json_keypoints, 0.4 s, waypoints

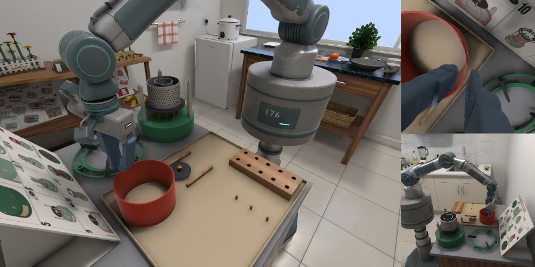R 671 -312 116, -1 0 -100, 2 -100 0, 16. Base. Camera 917 19 454, -75 -35 -56, -43 90 2
{"arm": {"points": [671.6, -311.1, 236.1, 670.4, -293.6, 116.0, 670.9, -329.6, 116.2]}, "base": [0.0, 0.0, 0.000]}

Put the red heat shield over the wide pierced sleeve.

{"arm": {"points": [667.8, -310.2, 198.5, 667.2, -292.4, 78.5, 667.8, -328.4, 78.6]}, "base": [0.0, -0.1, 0.000]}
